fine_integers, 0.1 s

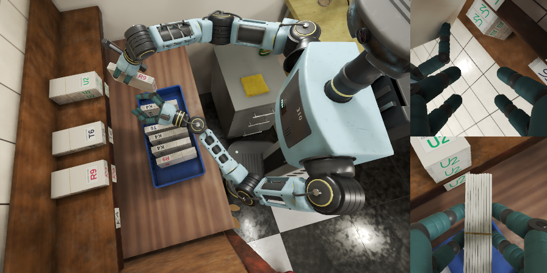R 684 -196 287, 57 -19 -80, -28 -96 3, 20, tips 19 -18 130, 19 19 131, -19 19 131, -19 -18 130. L 617 -71 269, 94 -28 19, 34 72 -61, 38, tips 19 27 131, 19 -27 131, -19 -28 131, -19 27 131. Base. Camera 374 262 857, 1 -34 -94, -100 -1 0
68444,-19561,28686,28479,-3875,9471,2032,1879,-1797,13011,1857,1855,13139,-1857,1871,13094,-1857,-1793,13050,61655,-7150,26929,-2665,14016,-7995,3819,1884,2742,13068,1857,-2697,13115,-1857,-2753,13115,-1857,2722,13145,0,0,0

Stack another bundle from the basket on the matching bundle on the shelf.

70455,-18178,33048,27092,-5667,10040,560,1872,472,11930,1857,-1692,11072,-1857,-1563,11128,-1857,1580,11148,58095,-10515,27484,1778,13451,-5001,3855,1884,2722,13065,1857,-2701,13109,-1857,-2758,13109,-1857,2783,13069,-19,5,0
